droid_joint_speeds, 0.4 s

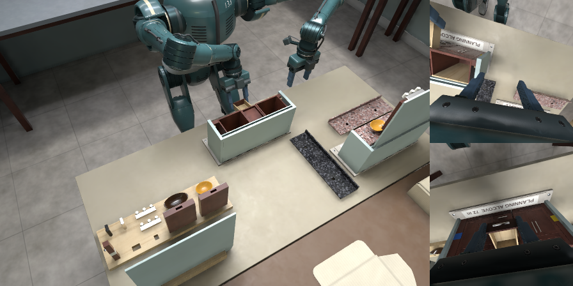R joints 108 4 -117 127 -111 72 126, 325 6 121, 39 1 -92, -2 100 0, 60. L joints 111 56 -107 118 100 -85 -117, 399 223 211, 1 -1 -100, -4 100 -1, 71. Torso joints 382. Base. Camera 1047 -494 1039, -52 28 -81, 48 88 0

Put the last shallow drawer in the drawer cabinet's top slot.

[-0.01, 0.14, 0.09, -0.12, 0.32, -0.10, -0.35, 0.51, 0.00, 0.00, 0.00, 0.00, 0.00, 0.00, 0.00, 0.35, 0.000, 0.000, 0.000, 0.000]
